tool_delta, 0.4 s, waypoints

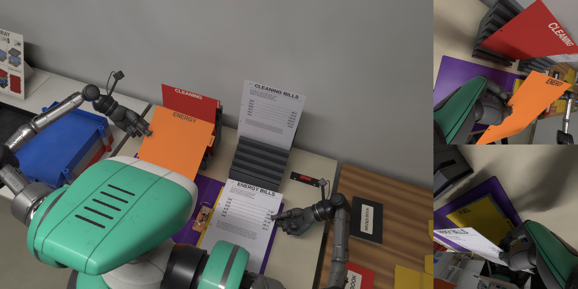R 221 1041 513, -100 -3 -6, -3 100 -6, 0, tips 15 41 124, 25 51 125, 9 52 125, -10 42 57, -21 37 55. L -205 851 726, 74 19 -65, -24 -83 -51, 0, tips 15 -42 124, 23 -53 125, 4 -51 124, -10 -40 62, -20 -37 56. Base. Camera 1137, 2 78 62, 100 -2 0

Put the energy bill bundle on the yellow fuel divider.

R500500501500500502500t504529485i495486493m496487493r500500499l501500500 L420452547486497476500t504471485i497513494m501514492r500500500l501500500 B500500500
